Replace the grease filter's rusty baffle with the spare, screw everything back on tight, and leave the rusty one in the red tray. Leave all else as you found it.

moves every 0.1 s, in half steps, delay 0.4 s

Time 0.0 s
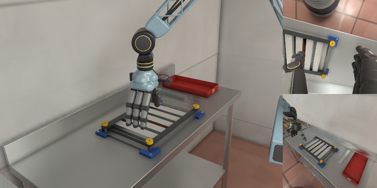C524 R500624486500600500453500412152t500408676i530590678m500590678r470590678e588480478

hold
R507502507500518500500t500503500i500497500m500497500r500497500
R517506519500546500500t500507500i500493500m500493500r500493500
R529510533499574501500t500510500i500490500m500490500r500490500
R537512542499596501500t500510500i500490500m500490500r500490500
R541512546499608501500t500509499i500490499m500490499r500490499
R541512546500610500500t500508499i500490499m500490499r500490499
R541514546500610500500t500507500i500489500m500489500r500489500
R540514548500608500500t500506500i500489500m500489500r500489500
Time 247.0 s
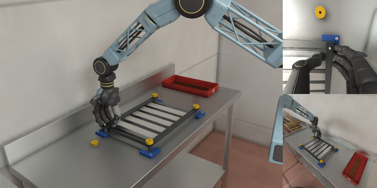C524 R455656528496600503422495563021t500475676i530520678m500520678r470520678e542520482

R486478469500402500500t500489500i500511500m500511500r500511500
R484486464500398500500t500493500
R481490463499396499500
R481494461499396499500
R480496459500396500500e499512523
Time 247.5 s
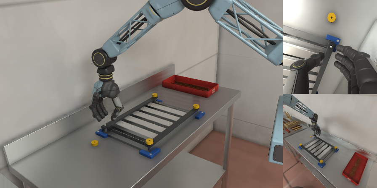C524 R454647526495600501405495530036t500469676i530528678m500528678r470529678e547515485

R483498459500396500500e496514520
R481500458500394500500e494518521
R481502461500394500500e492522524
R480504459499394501500e489526521
R481506458500396500500e488526519
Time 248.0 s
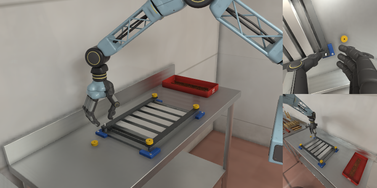C524 R450644516497600497419495442049t500462676i530535678m500535678r470535678e548516493

R481512461500396500500e486530518
R484518464500396500500e485532516
R486526469499398501500e486534518
R491534481499400501500
R496538493500404503500
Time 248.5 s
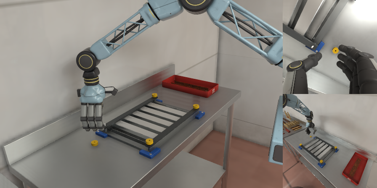C524 R445645505501600496500496400049t500462676i530535678m500535678r470535678e546521498

R500534497500418503500
R500526497499438501500
R499516499500462500500
R500510500500480500500
R501502499500492500500
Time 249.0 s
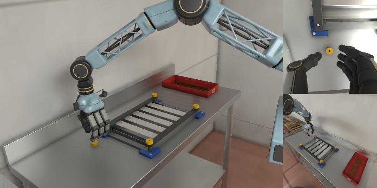C524 R442652499504600498579496438049t500462676i530535678m500535678r470535678e542530503

hold
R500500500500500500500
hold
hold
hold
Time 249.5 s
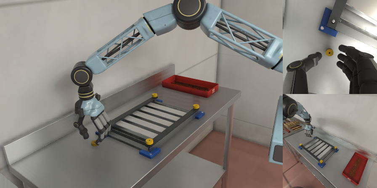C524 R442656498504600498595496468049t500462676i530535678m500535678r470535678e542534506

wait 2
R500510500t500503500i500496500m500497500r500496500
R499522501t500507500i500493500m500493500r500492500
R499530501t500510500i500490500m500490500r500489500
R497528500t500512500i500489500m500489500r500489500
R499520499t500512500i500489500m500489500r500494500
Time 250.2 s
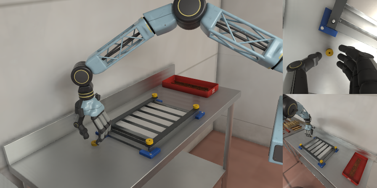C524 R442656498504600498595496468049t500462676i530535678m500535678r470535678e542534506

R500514500t500505500i500495500m500495500r500494500
Rt500500499i500500499m500499500r500499500
Rt500504498i500499499m500496498r500497499
Rt500510496i500496498m500493497r500495498
Rt500514495i500494498m500491497r500494497
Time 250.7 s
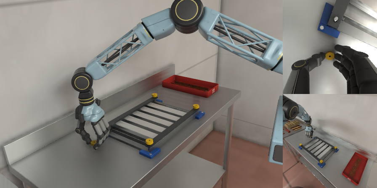C524 R441662498504600498595496468026t500475676i530521678m500524679r470523678e540537506

Rt500512496r500495498
Rm500489497
R500502500t500509498m500487497r500498500
Ri500499500m500486496
hold
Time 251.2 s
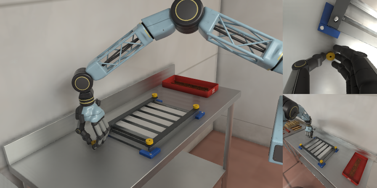C524 R441663498504600499595496468024t500478674i530517676m500526678r470516676e540538506

hold
hold
R501500499t500509497i500498500m500485496r500499500
R501496499
R500492500
R500476500
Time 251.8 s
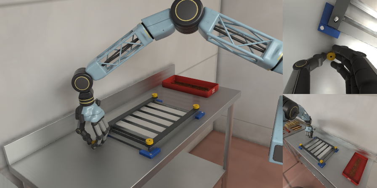C524 R441663498504600498595496468024t500479675i530515676m500526679r470514676e540538506

R501460501500498500500
R503440503500494500500
R504430510500488500500m500484495r500499500
R514438528500486500500
R523456544500486500500
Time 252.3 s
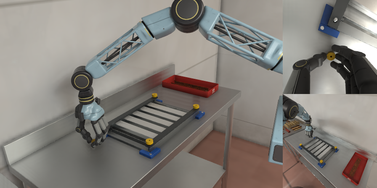C524 R441660498504600498595496468024t500479675i530513676m500526679r470513676e540537506

R526478547500488500500
R522490540500490500500
R513498526
R507500517
R504502507499498499500
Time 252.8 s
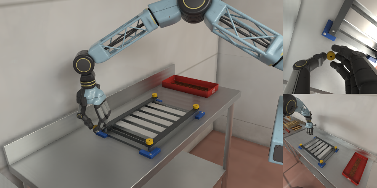C524 R445646505504600499597496478024t500479675i530513676m500526679r470512676e546529509

R503500503
hold
hold
hold
R503502516
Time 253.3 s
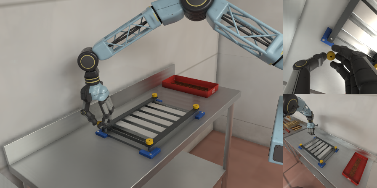C524 R447645510504600499598496482024t500479675i530513676m500526679r470512676e549527512

R508504533
R510506545
R510506542
R509508535501500501500
R507508529
R504508520m500483495
R502508511
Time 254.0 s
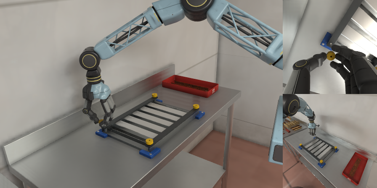C524 R449646515504600499598496482024t500479675i530513676m500526679r470512676e550528515

R501506504
hold
hold
hold
hold
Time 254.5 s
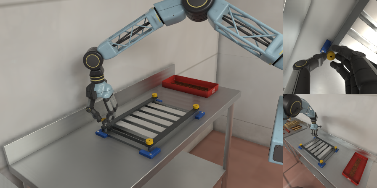C524 R450648522503600499598496482024t500479675i530513676m500526679r470512676e552529518

R500500500
R500502500
R500504500
R500508500
R500510500
R500510500
R500508500
R501508499
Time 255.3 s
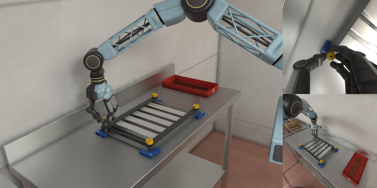C524 R450649522503600499598496482024t500479675i530513676m500526679r470512676e552529518

R501506499
hold
R501502501
hold
hold
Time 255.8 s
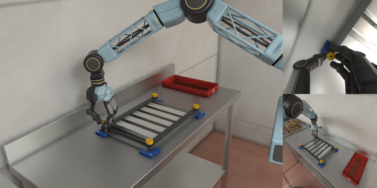C524 R450651522503600499598497482024t500478675i530513676m500526679r470512676e551530518

hold
R500500500500506500500
R501500501500526500500
R500500503500552500500t500509497m500483494
R501500504500576500500
R502500506500592500500
R503500503500598500500
R503500503500600500500
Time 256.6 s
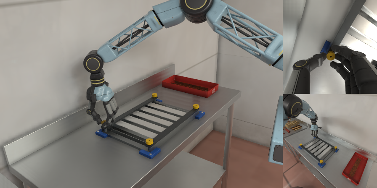C524 R450651522504600499595496470023t500478675i530513676m500525679r470512676e551530518

R503500503500600500500
R503498503501600499500
R503500503501600499500
R504500502501600499500
R504500502501600501500
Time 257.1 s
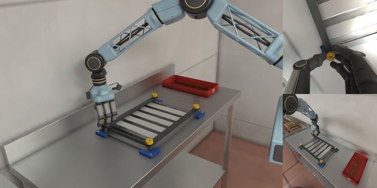C524 R451651523502600496542496410023t500478675i530513676m500525678r470512676e550526512

R503500500501600501500
R504498499500600500500
R504500499501600499500
R504500499501600499500
R504500499501600499500t500508498i500499500m500483494e485492447
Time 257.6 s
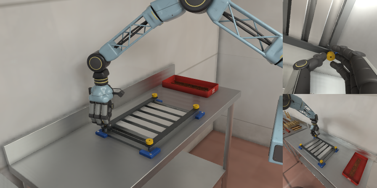C524 R451651522498600497456496410023t500479675i530513676m500525678r470512676e548522503

R504500499500598500500
R503500497500598500500
R501500499501598499500
R501500499501596499500m500482494
R501500499501596499500t500509497r500499500
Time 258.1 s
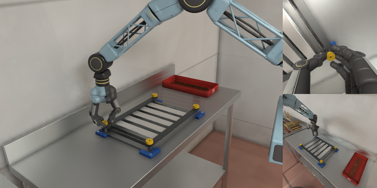C524 R452651522497600499402497478023t500479675i530513676m500525678r470512676e546519491

R501500499500596500500
R500500497500596500500
R500500497500596500500e482516449
R500500497500596497500
R499500499500596497500
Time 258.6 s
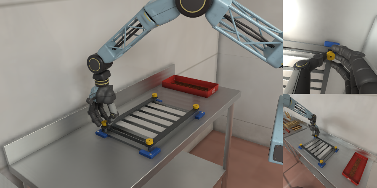C524 R452651521497600502420496560022t500479675i530512676m500525678r470512676e542519479

R499502499500596500500
R499500499500596500500
R499500499501596499500
R497502500501596499500
R499502501500596500500
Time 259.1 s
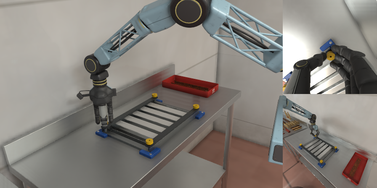C524 R451651521500600503494497600022t500479676i530512676m500524678r470511676e537523468

R499500501500596500500
R499500501500596500500e483530472
R499500501501594499500
R500500503500594500500
R500502503500596500500
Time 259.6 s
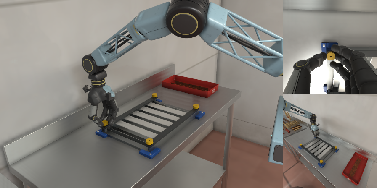C524 R450651522502600502571497570022t500479676i530512676m500524678r470511676e533529460

R500500503500596500500
R501500504500592500500
R501500504500582500500
R500500503500562500500
R501502501500534500500e494514490
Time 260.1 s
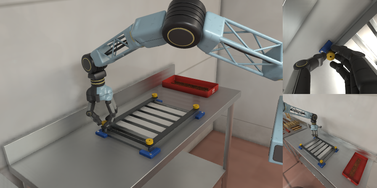C524 R450651522503600500600497492022t500479676i530512676m500524678r470511676e530536454

R501500501
hold
hold
hold
R500498500t500509497i500499500m500484495r500499500
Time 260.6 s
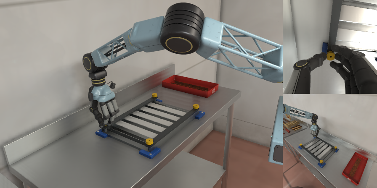C524 R450651523502600498581497442022t500479676i530512676m500524678r470511676e528540451

Rt500504499m500493498
Rt500499500i500501500m500500501r500501500
R501498499500494500500m500501500
R501498499500474500500t500499500i500502500r500502500
R501498499500448500500i500502500m500501499r500502500
R501500499500426500500t500499499i500503500m500502499r500503500
R500500497500412500500t500495500i500508501m500505500r500508501
R500500497500406500500t500493500i500511502m500506500r500513502
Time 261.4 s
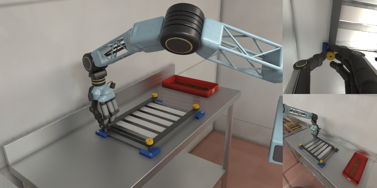C524 R450651522503600498582497443025t500477676i530512676m500526679r470511676e528540450

R500498497500404500500t500493500i500511502m500504500r500512502
R501500499500404500500t500497500m500501500
R501498499500404500500i500504501m500498500r500504501e510478518
R503498497500404500500m500497500
R503498497500404500500m500497500
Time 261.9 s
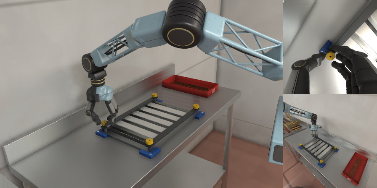C524 R450651522503600500600497504034t500472676i530520676m500530678r470519677e530535454

R503498500500404500500i500501500r500501500
R503500500500404500500
R503500500500404500500
R503500500499404501500
R501498501499406501500
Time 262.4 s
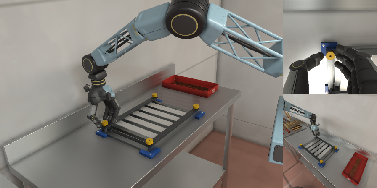C524 R451651522502600503562496579037t500469676i530527678m500529678r470527678e533529459

R501500501500406500500
R500500500500404500500
R501498501499404499500e515486538
R503498503499404499500
R501500501500404500500
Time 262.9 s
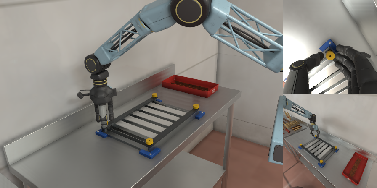C524 R451651522499600503481496598036t500469676i530528678m500529678r470528678e538523469

R501500501499404501500
R501498501499402501500
R501500501500400500500
R501500501500400500500
R500500503499402499500
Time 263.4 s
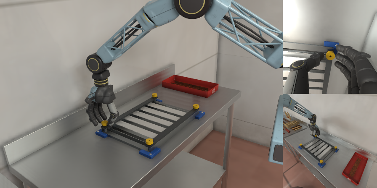C524 R451651522498600502413497549036t500469676i530528678m500529678r470528678e541519479

R500500503499402499500
R499500501499400501500
R499500501499400501500
R500498503500400500500
R499500501500400500500e506514534
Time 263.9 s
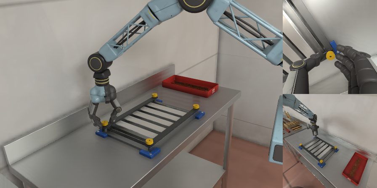C524 R452651522497600499407497464036t500469676i530528678m500529678r470528678e546519492

R497500500500400500500
R499500499500402500500
R499502499499402499500
R500500500497400500500
R499500501499400501500
